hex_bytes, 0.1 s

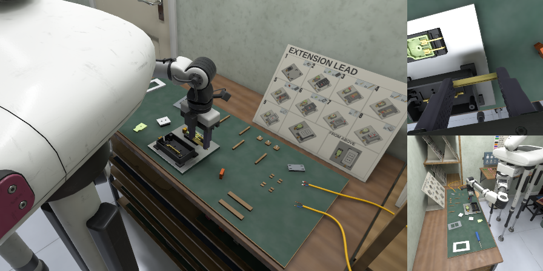R 0 547 616, 0 100 1, 71 1 -70, 51. Base. Camera 636, 2 65 76, 100 -2 0

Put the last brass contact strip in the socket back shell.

798713821800800800A11800800800
